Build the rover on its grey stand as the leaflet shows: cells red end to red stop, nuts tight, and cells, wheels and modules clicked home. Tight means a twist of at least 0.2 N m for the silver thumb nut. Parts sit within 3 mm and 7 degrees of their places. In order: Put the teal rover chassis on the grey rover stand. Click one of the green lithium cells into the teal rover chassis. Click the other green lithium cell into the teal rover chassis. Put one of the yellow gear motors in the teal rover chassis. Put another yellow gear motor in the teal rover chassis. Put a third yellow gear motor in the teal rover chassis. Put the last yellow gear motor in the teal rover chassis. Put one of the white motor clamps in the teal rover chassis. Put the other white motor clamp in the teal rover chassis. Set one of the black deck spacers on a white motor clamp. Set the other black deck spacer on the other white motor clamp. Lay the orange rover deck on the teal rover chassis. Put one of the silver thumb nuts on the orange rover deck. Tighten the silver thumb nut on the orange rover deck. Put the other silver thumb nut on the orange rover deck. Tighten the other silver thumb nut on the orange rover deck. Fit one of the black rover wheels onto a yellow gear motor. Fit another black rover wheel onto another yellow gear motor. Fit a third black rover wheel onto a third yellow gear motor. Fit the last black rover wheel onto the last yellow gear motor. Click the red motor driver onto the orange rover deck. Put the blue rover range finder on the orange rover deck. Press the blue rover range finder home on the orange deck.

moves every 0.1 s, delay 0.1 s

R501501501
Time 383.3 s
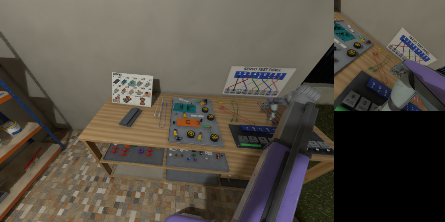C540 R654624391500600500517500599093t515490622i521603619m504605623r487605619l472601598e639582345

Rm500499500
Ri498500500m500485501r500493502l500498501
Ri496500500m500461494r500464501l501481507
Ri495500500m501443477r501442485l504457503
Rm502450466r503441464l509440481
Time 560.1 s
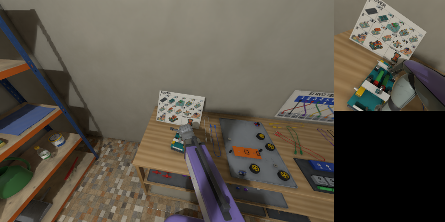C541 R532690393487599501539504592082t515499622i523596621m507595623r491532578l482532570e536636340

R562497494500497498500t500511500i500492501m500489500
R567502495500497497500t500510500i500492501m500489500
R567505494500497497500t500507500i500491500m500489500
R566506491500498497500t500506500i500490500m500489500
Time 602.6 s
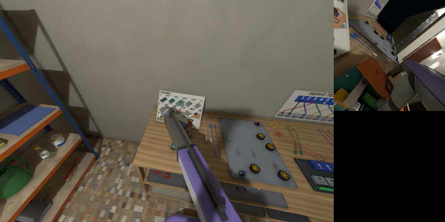C541 R533696405515597482590479463062t515508622i523581623m506590623r492530570l483531563e506649397

Rr500501505
hold
Rr500500502l500501502
Rr500500502l500501502
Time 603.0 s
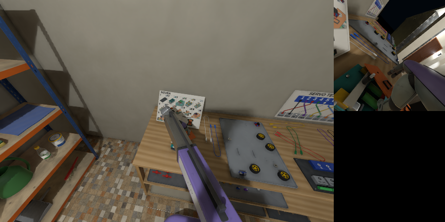C541 R533696405515597482590479463068t515506622i523590623m506589623r492531575l482531567e506649397

Rl500501502
R501495499501499500500r500500501l500501502
R501486498503498501500
R500477498505497503500t500496500i500503500m500504500
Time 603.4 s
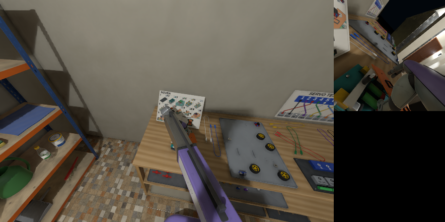C541 R533695405515597483591480463069t515506622i523590623m506589623r492531578l482532569e506647396

R500472498505499504500
R499470498506501505500
R499469498507502507500t500496500i500504499m500504500
R498471498508502508500t500497500i500502500m500503500
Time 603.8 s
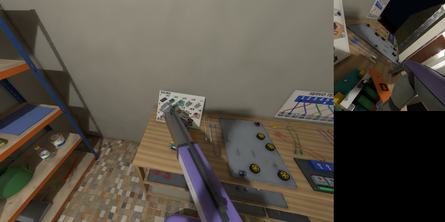C541 R532684405509599491592488463076t515502622i523593622m506593623r492531578l482533570e508634392

R499477498507501507500t500495500i500505499m500505500
R499485498506500505500t500492500i500507498m500507500
R500492499t500492500i500507498m500508500
hold
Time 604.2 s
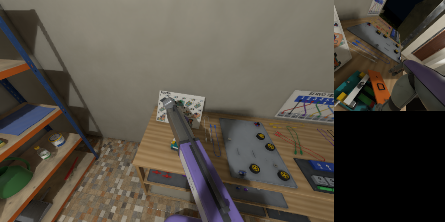C541 R531676405500600500592500461090t515495622i524600620m506600623r492531578l482533570e510626388

hold
hold
hold
R501499498500494499500
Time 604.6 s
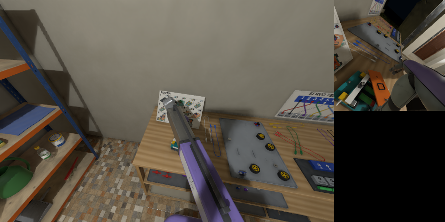C541 R531676405500600500592500461093t515491622i524602620m507604623r492531578l482533570e510626388

R501498498501488498500
R502500496503480497500
R504503494504474496500
R504505493504471496500
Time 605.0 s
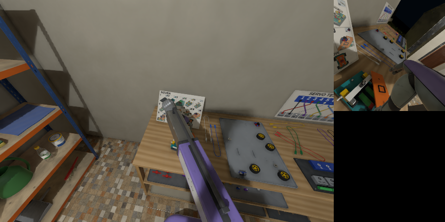C541 R532677404504600503599497485093t515491622i524602620m506604623r492531578l482533570e509627379

R504506493505469496500
R505507492506468497500
R506508492506468497500
R506508492507468498500
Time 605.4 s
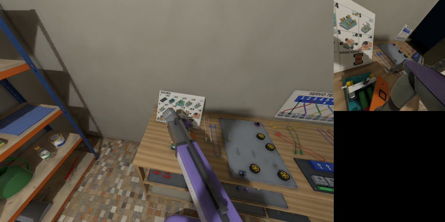C541 R534680402505599512595492528093t515491622i524602620m506604623r492531578l482533570e513631361

R506508492507468498500
R506508491507468499500
R506508492507468500500
R507509494507467501500
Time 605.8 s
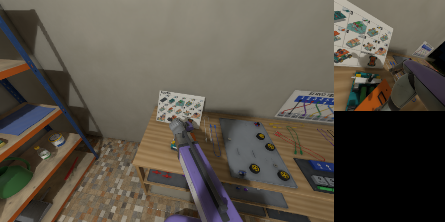C541 R536684400500598521574486566093t515491622i524602620m506604623r492531578l482533570e523636344

R506510498507468502500
R507510503507468503500
R507509507507468504500
R509508504506470504500
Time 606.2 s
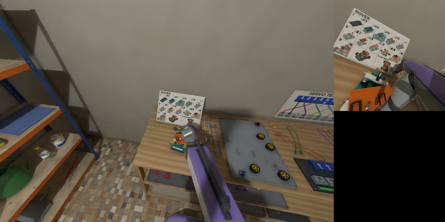C541 R537688401486596526538481591093t515491622i524602620m506604623r492531578l482533570e539642337

R510507499506471504500
R510508491505472505500
R509508485505472505500
R506507484504474505500
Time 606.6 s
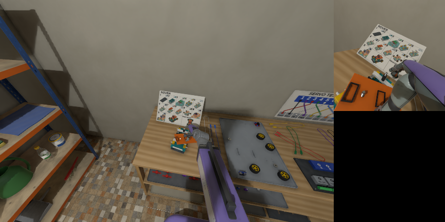C541 R539692398471593523501476597093t515491622i524602620m506604623r492531578l482533570e555647335

R504505488503478505500
R503504494502483504500
R502504498501488503500
R501502499501493502500
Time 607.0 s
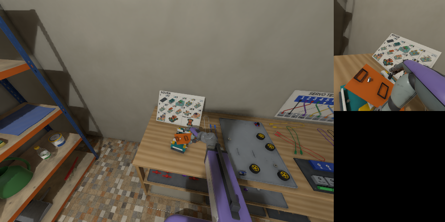C541 R540694395462591518478472594093t515491622i524602620m506604623r492531578l482533570e564651337

hold
hold
hold
hold
R499508502499500500500
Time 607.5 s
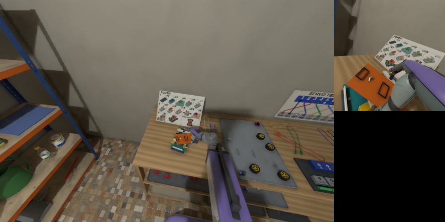C541 R540694395461590518477472593093t515491622i524602620m506604623r492531578l482533570e565651338

R498517505499499500500
R498520506
R499517505
R500510502
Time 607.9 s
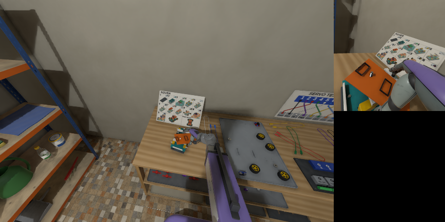C541 R539701397461590516476473593093t515491622i524602620m506604623r492531578l482533570e565657341

R500504500
hold
Rt500502500i500499501m500499500
Rt500505500i500495502m500495500
Rt500508500i500492502m500492500
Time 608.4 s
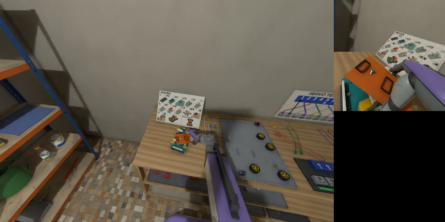C541 R539703397461590516476473593093t515492622i523601620m506603623r492531578l482533570e564658341

Rt500510500i500491502m500490500
Rt500505500i500499500m500501500
Rt500503501i500500501m500501500r500500499l501500500
Rt500509501i500496501m500497500r500499496l501499497
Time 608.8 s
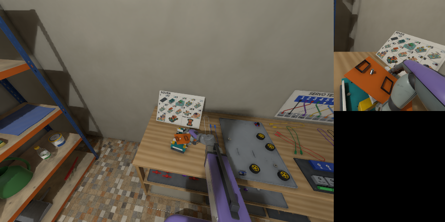C541 R539703397461590516476473593082t515499622i524596621m506597623r492531578l482533570e564658341

Rt501513501i500493502m500493501l502499496
Rr500499496
Rt501514500i499491502m500492500r500499496l502500496
Rr500499496l501499496
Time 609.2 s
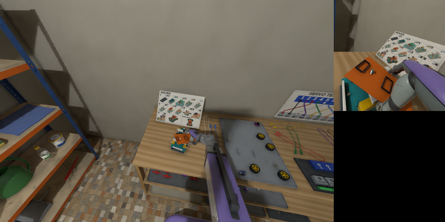C541 R539702397461590516476473593079t515501623i524595622m506595624r492530574l483531566e565658341

Rr500499496l501499496
Rm500494500r500499496l500499496
Rt501515500r500499496
R500498499500500498500r500499496l500500497
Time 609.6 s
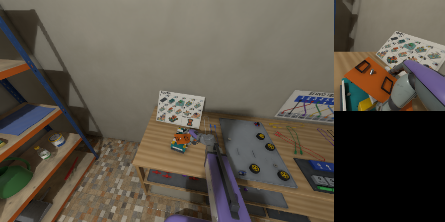C541 R539703397461590516476473593078t515501622i523594622m506594623r492529569l483530560e564658341

R500497499499500495500r500500496
R500495499498500492500
R500494500497500489500
R500492500497500488500r500500497l501501499
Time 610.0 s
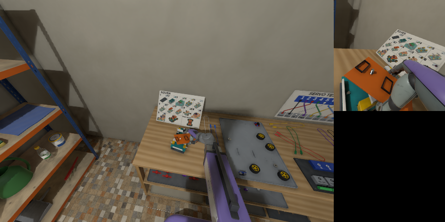C541 R539701397470594514473478594078t515501622i523594622m506594623r492529566l483530557e561654342

R500492500497500487500
R499492499498500488500
R499492499498500489500
R500492500498500491500
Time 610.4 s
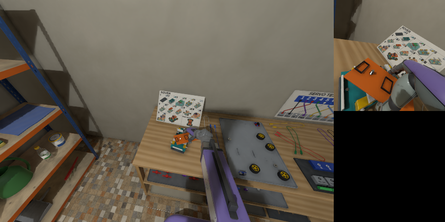C541 R539699397486598510470486594078t515501622i523594622m506594623r492528564l483531556e556648342

R500492500498500492500
R499493499499500493500
R499493499499500495500
R500493499
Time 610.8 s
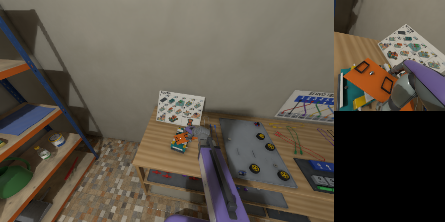C541 R539696397496600508469491595078t515502622i523594622m506594623r492528564l483531556e552644343

R501493500
R501493500
R501493499
R501493499
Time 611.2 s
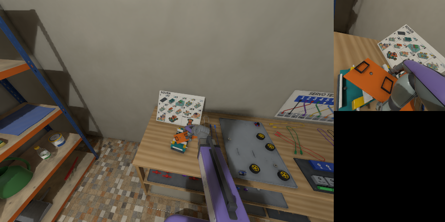C541 R539694397496600508469491595074t515504622i523593622m506593623r492528564l483531556e552642343

R501494499t500514499i500491501m500492499
Rt500510499i500493501m500492499
Rt499491500i501503500m500501500r499502510l500500511
hold
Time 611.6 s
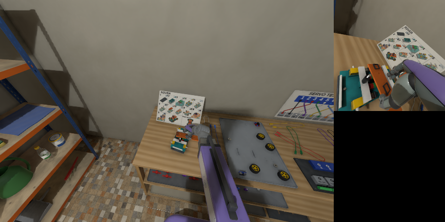C541 R540692397496600508469491595054t516516622i523585623m506586623r492529567l483531558e552641343

Rm500504500l499501509
Rr500501503
Rr500501503l500500502
R502499500500503500500t500496499i500503499m500504500l500501502
R504500500499508500500t500493500i500507499m500507500r500500502l500501502
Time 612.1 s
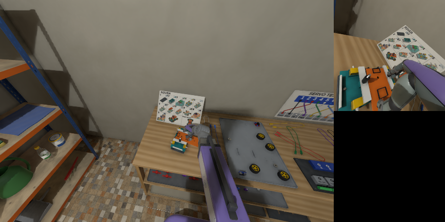C541 R540693397496600508470491595069t515506622i524589623m506590623r492531577l482531567e552641343

R507501500498515500500t500490500i500509498m500510500l500501502
R509502500497522500500t500489500i500510497m500510500l500500502
R510503501497527501500m500508500
R511503502497529501500
